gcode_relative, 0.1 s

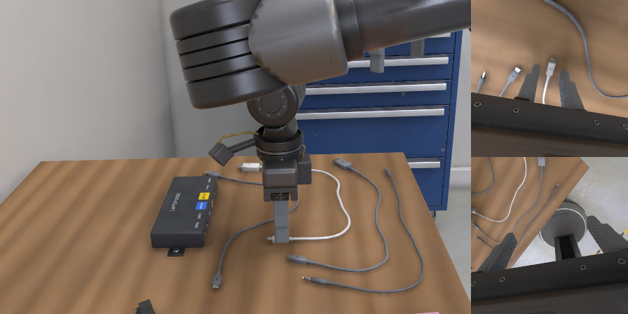R 455 34 229, 0 0 -100, 0 -100 0, 110. L 475 308 25, 0 0 -100, 68 -73 0, 31. Camera -51 882 479, 67 -63 -39, -70 -71 -6

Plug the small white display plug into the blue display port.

T2 G91 G1 X-0.5 Y0.4 Z-2.8
